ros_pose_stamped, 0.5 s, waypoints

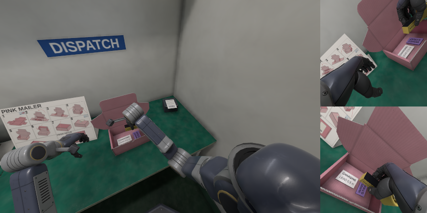R 561 -45 939, 1 -1 -100, 100 4 1, 19, tips 15 30 124, 20 65 126, 3 65 125, -12 64 122, -28 63 109. L 523 213 939, 8 -4 -100, -95 30 -9, 64, tips 15 -7 124, 21 -87 126, 3 -86 125, -12 -87 121, -28 -89 109. Base. Camera 111 -34 1456, 69 -31 -65, -41 -91 0
right_pose: {position: {x: 0.5614, y: -0.0454, z: 0.9390}, orientation: {x: 0.694, y: 0.720, z: 0.000, w: 0.005}}
right_gripper: {position: 0.0192}
right_thumb: {thumb_x: 0.0150, thumb_y: 0.0303, thumb_z: 0.1242}
right_index: {index_x: 0.0201, index_y: 0.0646, index_z: 0.1258}
right_middle: {middle_x: 0.0035, middle_y: 0.0645, middle_z: 0.1254}
right_ring: {ring_x: -0.0122, ring_y: 0.0636, ring_z: 0.1221}
right_little: {little_x: -0.0282, little_y: 0.0631, little_z: 0.1090}
left_pose: {position: {x: 0.5234, y: 0.2127, z: 0.9393}, orientation: {x: -0.588, y: 0.807, z: -0.041, w: 0.022}}
left_gripper: {position: 0.0643}
left_thumb: {thumb_x: 0.0151, thumb_y: -0.0071, thumb_z: 0.1243}
left_index: {index_x: 0.0213, index_y: -0.0867, index_z: 0.1255}
left_middle: {middle_x: 0.0035, middle_y: -0.0861, middle_z: 0.1252}
left_ring: {ring_x: -0.0124, ring_y: -0.0868, ring_z: 0.1214}
left_little: {little_x: -0.0275, little_y: -0.0889, little_z: 0.1093}
base: {forward: 0.0000, left: 0.0000, turn_left: 0.000}

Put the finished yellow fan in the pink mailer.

right_pose: {position: {x: 0.5713, y: 0.0121, z: 0.8779}, orientation: {x: 0.656, y: 0.755, z: 0.001, w: 0.005}}
right_gripper: {position: 0.0042}
right_thumb: {thumb_x: 0.0148, thumb_y: 0.0613, thumb_z: 0.1112}
right_index: {index_x: 0.0206, index_y: 0.0453, index_z: 0.1189}
right_middle: {middle_x: 0.0043, middle_y: 0.0570, middle_z: 0.1220}
right_ring: {ring_x: -0.0117, ring_y: 0.0593, ring_z: 0.1208}
right_little: {little_x: -0.0281, little_y: 0.0625, little_z: 0.1089}
left_pose: {position: {x: 0.5234, y: 0.2130, z: 0.9393}, orientation: {x: -0.588, y: 0.807, z: -0.042, w: 0.022}}
left_gripper: {position: 0.0645}
left_thumb: {thumb_x: 0.0154, thumb_y: -0.0068, thumb_z: 0.1243}
left_index: {index_x: 0.0212, index_y: -0.0865, index_z: 0.1255}
left_middle: {middle_x: 0.0035, middle_y: -0.0864, middle_z: 0.1252}
left_ring: {ring_x: -0.0124, ring_y: -0.0870, ring_z: 0.1214}
left_little: {little_x: -0.0273, little_y: -0.0881, little_z: 0.1094}
